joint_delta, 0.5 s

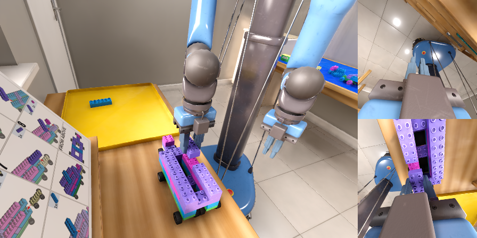R joints -38 26 82 0 -108 -28, 478 96 120, 0 0 -100, 91 -41 0, 31. L joints 12 -20 132 0 -112 -12, 292 261 94, 0 0 -100, 0 -100 0, 12. Torso joints 664. Base. Camera 794 314 472, -63 -53 -57, -68 73 7

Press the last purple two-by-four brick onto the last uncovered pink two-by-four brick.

R490507485501510509470 B500500500
